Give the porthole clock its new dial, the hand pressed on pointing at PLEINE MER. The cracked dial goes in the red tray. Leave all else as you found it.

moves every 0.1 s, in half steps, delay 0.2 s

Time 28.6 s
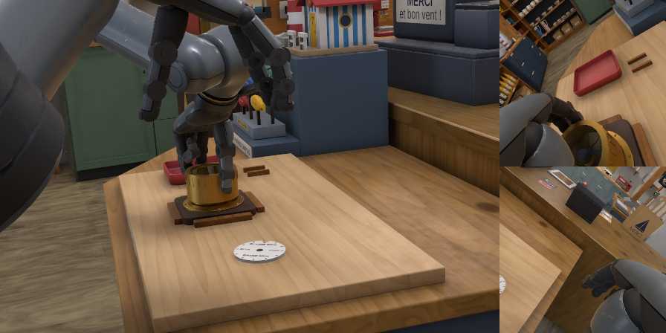C515 R491526408500600501597500524096t517487622i529606623m506607625r482607621e466511320 L482570499500600500562500422071t516497623i528410625m506410625r486457556e415496509

hold
hold
L500498500
hold
Le503494495
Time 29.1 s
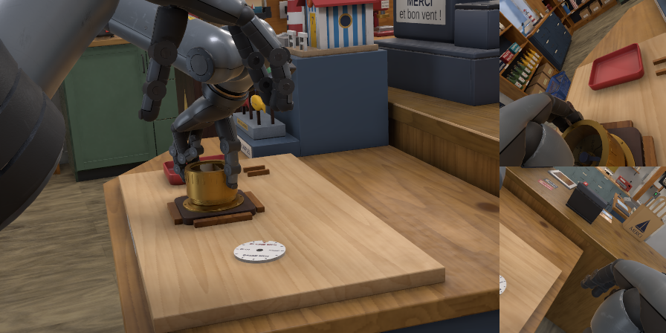C515 R491526409500600501597500524096t517487622i529606623m506607625r482607621e466511320 L481569499500600500574500433071t517497624i528409625m506410625r486457556e418492504

L500492500t503473498i499513500m500509499
L500486500t503475498i499512500m500508499e499484490
L500478500t503476499e497474485
L500470500t503477499i499511500e497468482
L500462500t503478499m500508499e494468483
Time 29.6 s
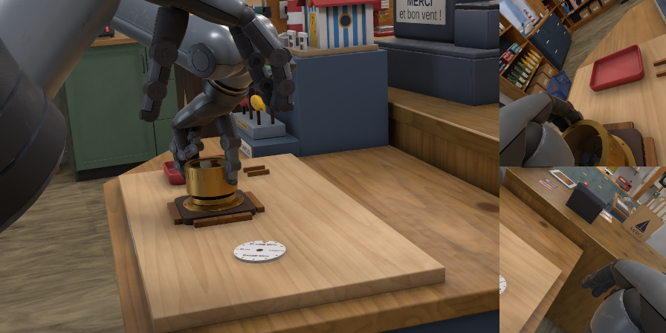C515 R491526409500600501597500524096t517487622i529606623m506607625r482607621e466511320 L482566499500600500574500433071t517497623i528409624m506410625r486457556e418488502

L502462497500506500500e493476489
L513470489500538500500e489484496
L526480483500568500500t501479500e485488503
L535486476500580500500m500507500e485490505
L537490473500582500500e483498513
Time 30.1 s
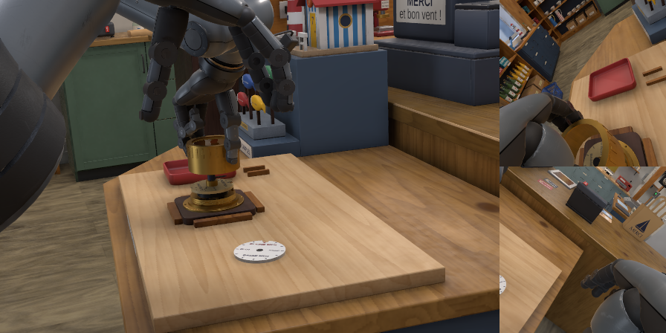C515 R491526409500600501597500524096t517487622i529606623m506607625r482607621e466511320 L484559498500600500559500420071t518497623i528408624m506409624r486457556e416483499

L529496478500582500500t501479499
L523500484498582499500
L526500483498582499500
L530500480498582499500
L531502479498580499500e469508526
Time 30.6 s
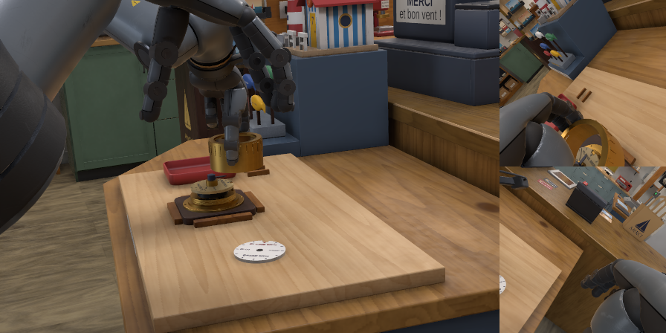C515 R491526409500600501597500524096t517487622i529606623m506607625r482607621e466511320 L492557492499600500486500401071t517496624i528408624m506409625r486457556e410482504

L532504477499582497500e467510525
L532502477499582497500e470514524
L531502479498582499500e475518523
L533500480498582499500e482516519
L532502481498582499500e490514513
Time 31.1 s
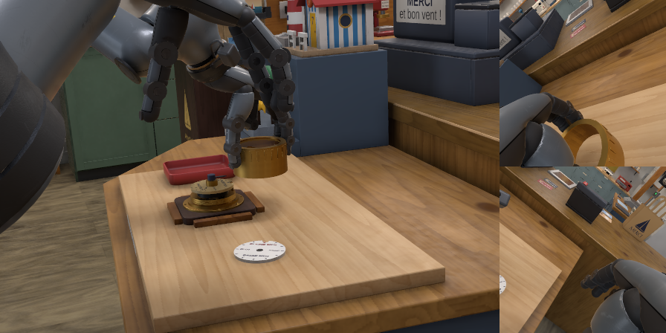C515 R491526409500600501597500524096t517487622i529606623m506607625r482607621e466511320 L501558486499600501420500439071t517496624i528408624m506409625r486457556e402485511

L530504480497582501500e498512508
L527504481496582500500e511512502
L523504484497578498500e515516502
L520508486498572499500e523538509
L520530486498552499500
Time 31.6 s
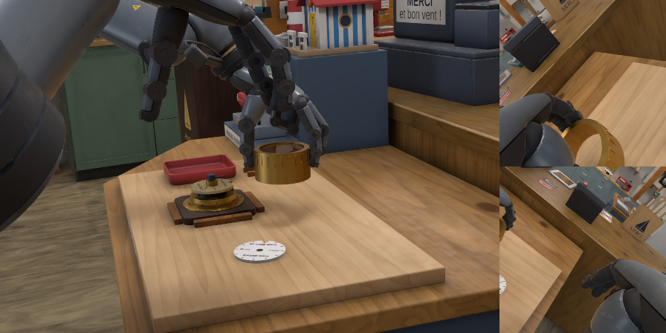C515 R491526409500600501597500524096t517487622i529606623m506607625r482607621e466511320 L508559480499600500401499513071t517496624i528408624m506409625r486457556e401489513

L520556489498528499500
L514564492
L505562496
L498546499
L496530500
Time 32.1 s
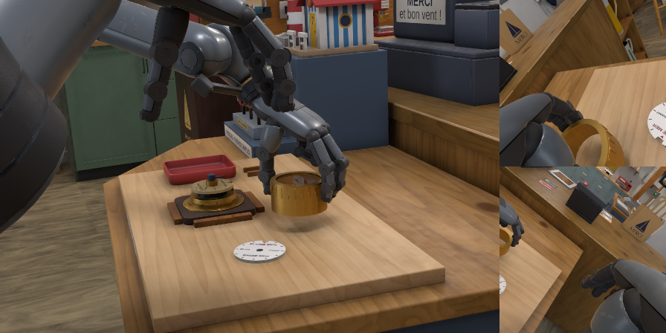C515 R491526409500600501597500524096t517487622i529606623m506607625r482607621e466511320 L513572477500600500410500544071t517496624i528408624m506409625r486457556e410499514

L498512499
hold
hold
hold
L499506502t501484500i499510501m500507500
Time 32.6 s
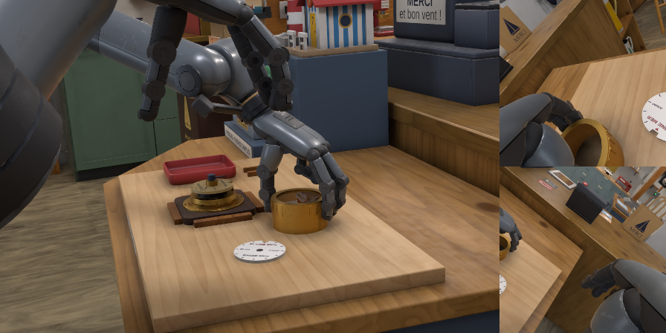C515 R491526409500600501597500524096t517487622i529606623m506607625r482607621e466511320 L513576477500600500410501544072t517496624i528408624m506409625r486457556e410500514

Lt500494500i500504500m500503500
L499502502t500501500i500499500m500499500
L499498502t500501500i500499500
L499480502t500501500i500498500m500498500e497488498
L500458500t500502500i500498500m500497500e492482498
L498436499t500505500i500495500m500495500r500500501e488478497
L498430499500502500500t500511499i501491500m500490500r500501505
L500452500t500510499i501494501m500491500r500503507
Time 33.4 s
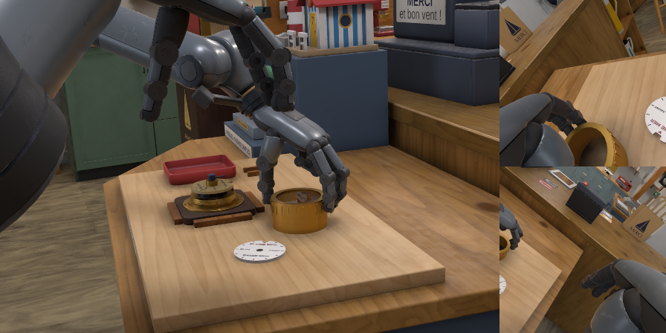C515 R491526409500600501597500524096t517487622i529606623m506607625r482607621e466511320 L513571477500600500410500544077t517499623i528406624m506407625r486457556e409498514

Li500496500r500502507
Li500499500r500501505
Lr500500503
Lr500500502
hold
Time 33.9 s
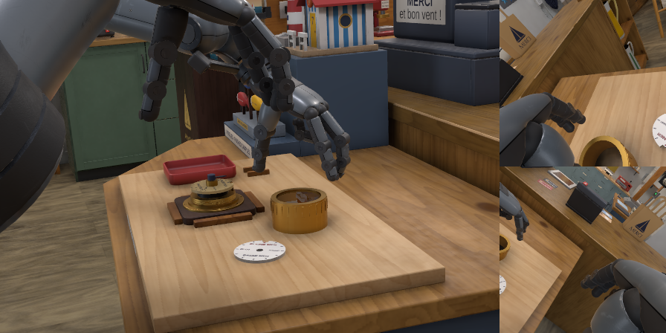C515 R491526409500600501597500524096t517487622i529606623m506607625r482607621e466511320 L513562477500600500410500544096t517511622i529397624m506396625r487459564e407496514

Lm500501500
Lm500514499
Lt500501500i500499500m500543486
Lt500502500m500556462
Li500499500m500542454
Lm500519465
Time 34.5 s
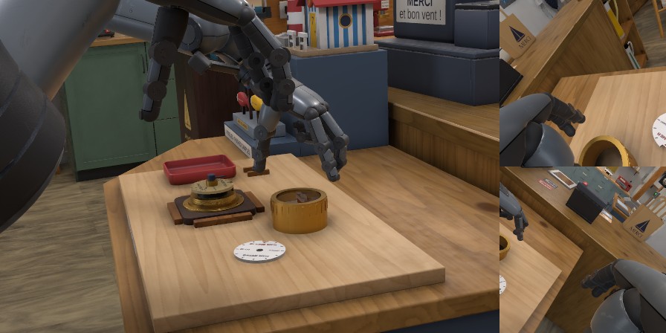C515 R491526409500600501597500524096t517487622i529606623m506607625r482607621e466511320 L513562477500600500410500544090t517511622i529396624m506413623r487459566e407496514

hold
Lm500501495
hold
hold
hold
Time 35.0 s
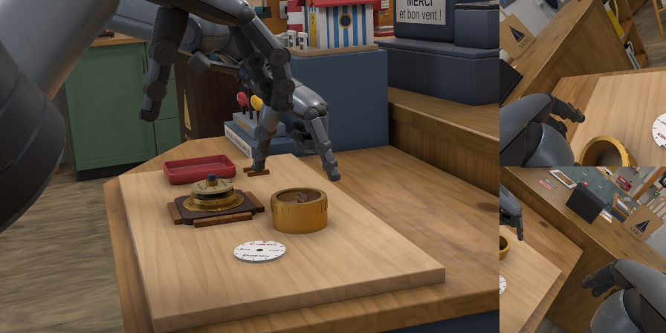C515 R491526409500600501597500524096t517487622i529606623m506607625r482607621e466511320 L513562477500600500410500544070t517512622i529395624m506456575r487459566e407496514

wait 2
Rt517509502i501507497m500503500r500501500
Rt548538497i502518491m500516497r499508497
Rt560569480i503530480m500532489r498520491
Rt540589460i503529477m500532485r497525486
Rt499584454i502518484m500529481r497527481
Rt479554468i501507493r498517486
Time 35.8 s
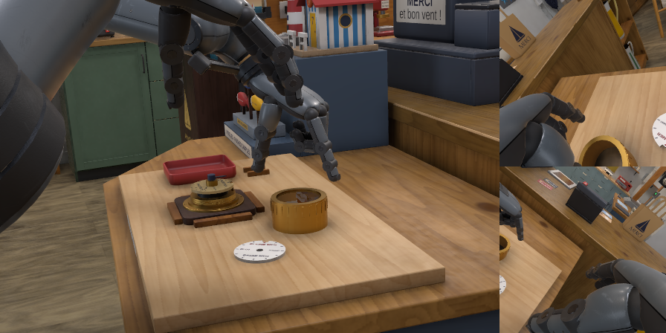C515 R491526409500600501597500524080t573533614i532628611m506630619r481620616e466511320 L513562477500600500410500544070t517512622i529395624m506456575r487459566e407496514

Rt485520489i500504496m500507494r499506495
Rt493502502i500498502m500494505r500498502
Rt494493510i499491509m500446522r502477515
Rt486488515i498481516m500401499r507424512
Rt477483515i497478516m500402459r508402474
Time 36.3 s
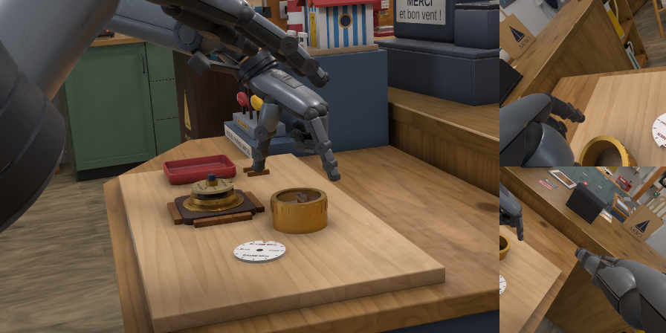C515 R491526409500600501597500524024t563597580i533638602m506637615r479635606e466511320 L513562477500600500410500544070t517512622i529395624m506456575r487459566e407496514

Rt479485509i498483511m500442441r506425443
Rt485490505i499489506m500484458
Rt494496501i499491504
Rt497497502m500500495r500501493
Rt498496502
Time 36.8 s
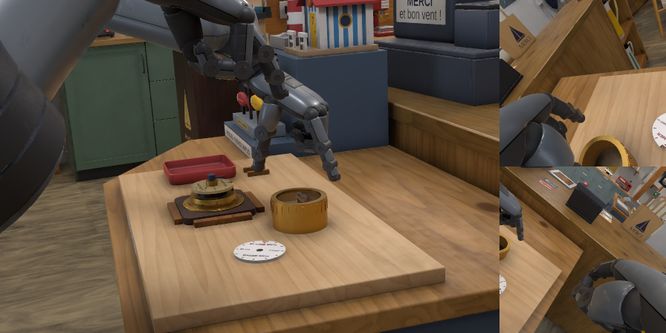C515 R491526409500600501597500524000t538579594i530615618m506540568r487537563e466511320 L513562477500600500410500544070t517512622i529395624m506456575r487459566e407496514

Rt498498500
hold
hold
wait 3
R485516538502488497500 L469498521498506496500t500491501i499507501
R472532576504478493500 L440498544497514494500t500486501i499512501
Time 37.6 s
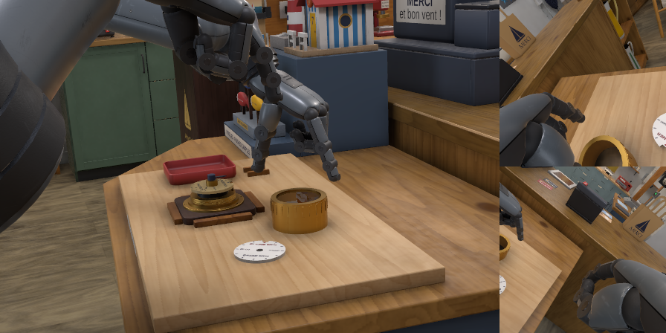C515 R491526409500600501597500524000t535577595i530610620m506540565r487538560e466511320 L513562477500600500410500544070t517512622i529395624m506456575r487459566e407496514

R465536593505474491500 L427500555495518493500t500484497i498514499
R465536593505472491500 L427500555494518494500t500486492i499512495
R466538587507472492500 L429500551496518495500t500486485i499512488
R467536585507474492500 L431498548496518495500t500488488i499512486
R466536587507474492500 L430498549494518494500t500490492i499510489
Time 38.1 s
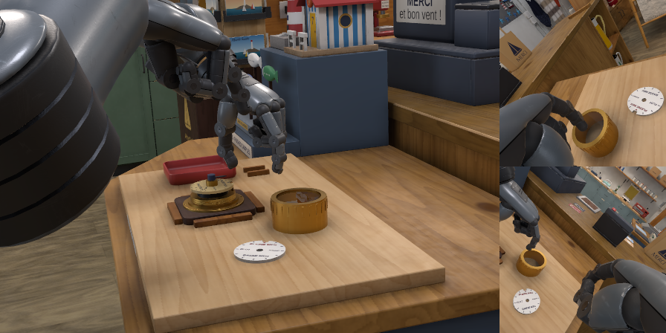C515 R484534430505600505590493544000t535577595i530610620m506540565r487538560e470514330 L497562489506600496417507556041t517493618i527413622m506456575r487459566e392499521

R467536589507472492500 L432500549494518494500t500490497i499510495
R468538588507472492500 L457510531t500494499i499510499
R469538586508474491500e504526560 L485516510500504500500t500496500i499505500
R471538585508474491500e503530562 L501512498i499505500
R471540585507474492500 Li500504500
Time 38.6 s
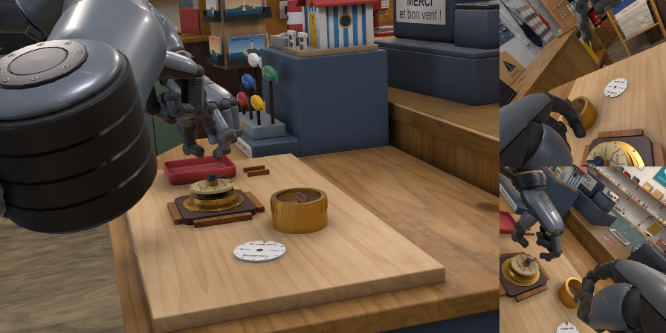C515 R474545457512599513573483566000t535577595i530610620m506540565r487538560e474520349 L482563500510599492426513566017t517477608i526431609m506456575r487459566e375502524

R473544579507476492500 Lt501499500
R477552568504478493500 L499500502t500497500
R490564545502486497500 Lt500500499i500501499
R502568524503496499500 Lt500497499i500503499m500500499
R505544507 Lt500499500i500499500
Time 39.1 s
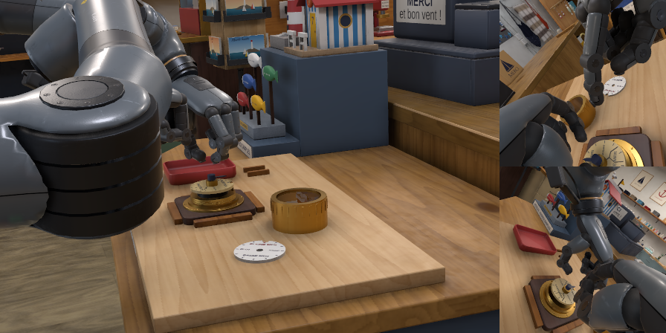C515 R468557475514597518558477578000t535577595i530610620m506540565r487538560e473526361 L482564500509599492426512566013t517475608i526435609m506456575r487459566e375502524

R502516501 Lt500498499i500501499
Lt500499500i500498500
hold
R503502502 Lt500499501i500499501
R515520511 L501508498t500498500i500502500
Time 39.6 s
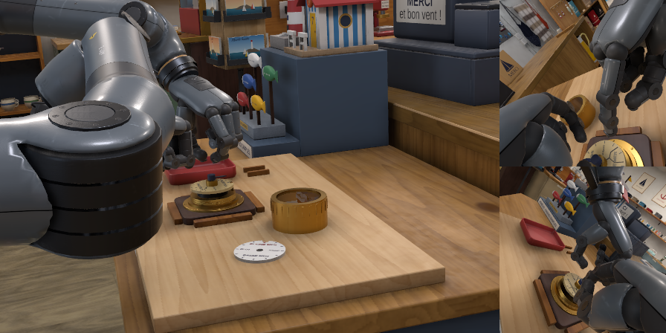C515 R469565477514597519557476578000t535577595i530610620m506540565r487538560e472530363 L483564500509599492426512566011t517473607i526435608m506456574r487459566e375502524

R522540522 L502518497t500499500i500500501
R517544519 L501522498
R510538510e495524509 L500520500i500499500
R506530506 L498516499498500499500
R504528505 L499514497e505496499
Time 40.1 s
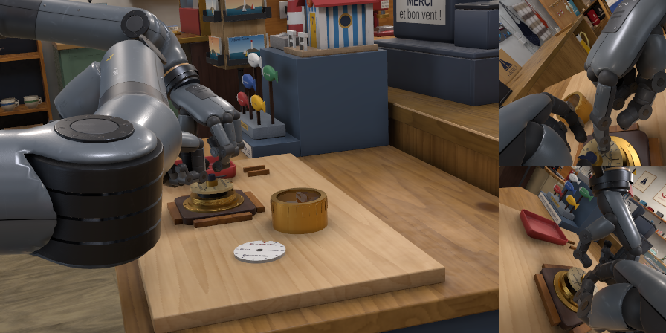C515 R472573481514597519558476578000t535577595i530610620m506540565r487538560e471533365 L483568499509599492426512566010t517472608i526435609m506456574r487459566e376502524

R506532506500500500500 L500508500
R509540508
R509538508i500498501 L503506506
hold
R508534509
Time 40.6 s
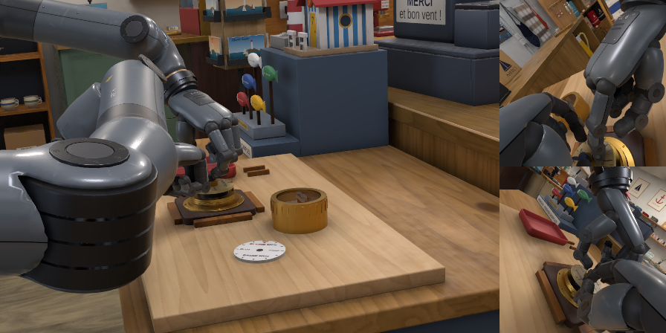C515 R473576482516596524557471577000t535577595i530612619m506540565r487538560e471537365 L482569498510599492426513566010t517472608i526435609m506456574r487459566e377502524

Ri500497502 L505506507
hold
hold
Ri500497502 L506508510
L507510511
R508534507 L510512510
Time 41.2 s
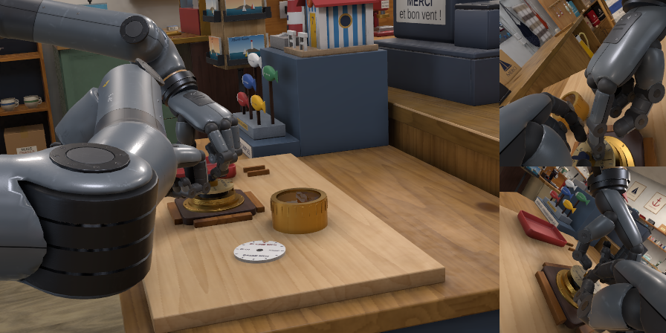C515 R473576482517595526557469576000t535577595i530611620m506540565r487538560e471537364 L482569498510599492426513566010t517472608i526435609m506456574r487459566e377502524

L510510510
hold
hold
Ri500497502
Lt500495500i500505500
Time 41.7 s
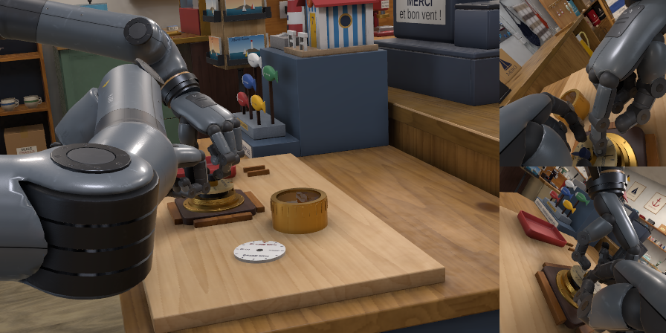C515 R473576482517595526557469576000t535577595i530611620m506540565r487538560e471537364 L483570499510599492426513566010t517472608i526435609m506456574r487459566e378502524

Ri500496502
Ri500497502 L506506510t500496500
Ri500497501 Li500502500
Ri500498501
Ri500496501 Lt500503500
Ri500497501 Lt500499499i500504499m500500499r500500499
Lt500499500i500501500m500500501r500500501
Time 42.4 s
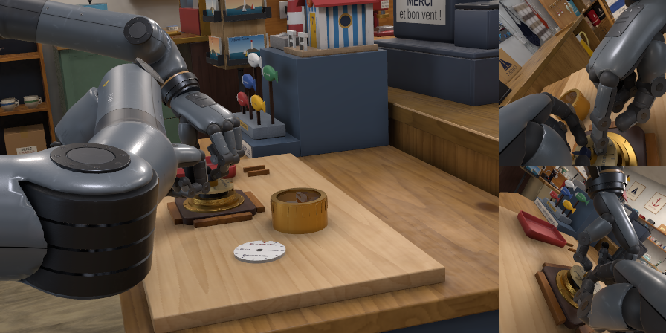C515 R473576482517595526557469576000t535577595i530611620m506540565r487538560e471537364 L483570499510599492426513566003t517468608i525440609m506456574r487459566e378502524

Ri500496502 Lt500496499i500503499m500500499r500500499
L505508507t500499500i500499500m500500501r500500501
Li500498500
L505510507i500498501
L505512507
Ri500495502 L505514507t500500501
hold
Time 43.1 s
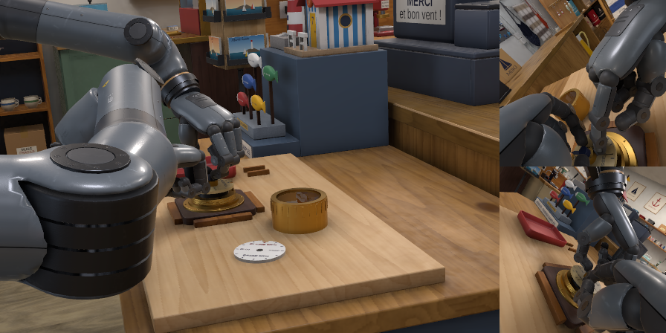C515 R473576482517595526557469576000t535577595i530611620m506540565r487538560e471537364 L483571499510599492426513566002t517466607i525440609m506456575r487459567e378502524

Lt500501501
Li500501499
hold
Lt500502501
Ri499495503 Lt500497499i500504498m500500499r500500499
Lt501491496i499510495m500500497r500500497
Ri499494503 Lt502485493i499514492
Ri500496502 Lt503485493m500500497r500500497
L505508507i499513493m500500497r500500497
L505506507i499514492m500500497r500500497
L506504506t503485492m500500497r500500497
L506500506m500500497r500500497
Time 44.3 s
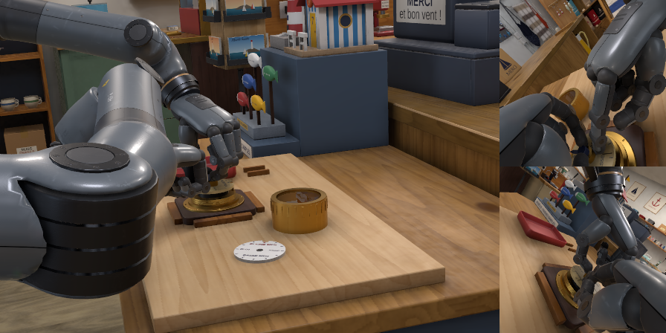C515 R473576482517595526557469576000t535577595i530610621m506540565r487538560e471537364 L483571499510599492426513566000t517465607i525442608m506456571r487459563e378502524

Ri500496501 L505496507
L505492507m500500497r500499497
L505486507t503483490i499515490m500500497
R508534507i500495501 L506486506
L506486506t504483491i499517489m500499498r500499499
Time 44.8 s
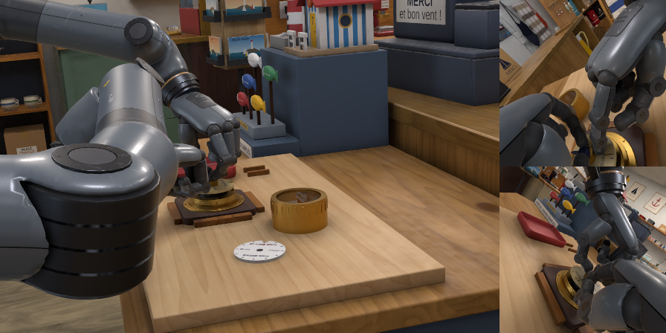C515 R473576482517595526557469576000t535577595i530610621m506540565r487538560e471537364 L483570499509599492426512566000t517464607i525443609m506456567r487459559e378502524

L505490507
L505500507
Ri500496502
hold
Lt504482489
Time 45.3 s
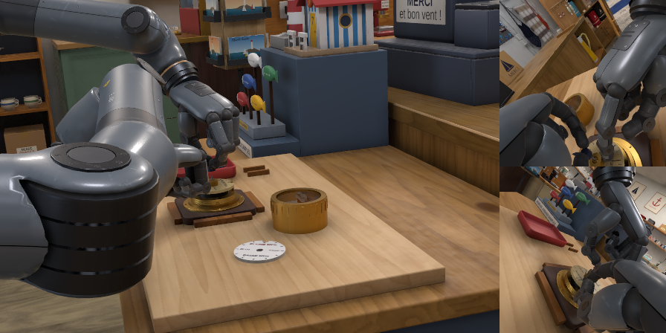C515 R473576482517595526557469576000t535577595i530610619m506540565r487538560e471537364 L483566500510599492426513566000t516464608i525443610m506455564r486458557e377502524

hold
Ri500496503
R506530506 L505506507t504483490i499515490
R503516502i500495503 L505502507t504485491i499514491
R502502501i499494503 L505498507t504486492i499512492
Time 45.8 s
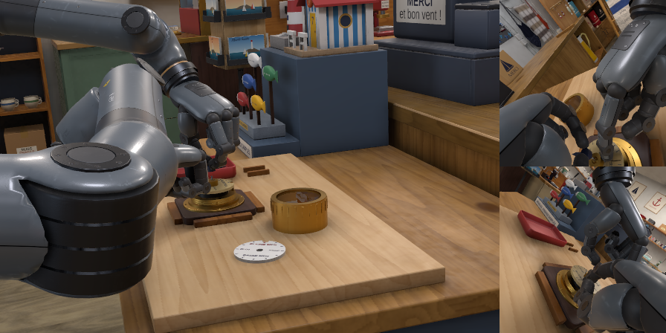C515 R473576482517595526557469576000t535577595i530611620m506540565r487538560e471537364 L483566499510599492426513566000t516464608i525443610m506455564r486458557e377502524

R500488500 L504494505t503487493i499512493
R495474493 L504492509i499511493
R490446478491500504500i499494502 L512494535i499510494
R487420462491500504500i500501499e507464483 L525496561t503488494
R496412440486500508500i501504498 L532498572
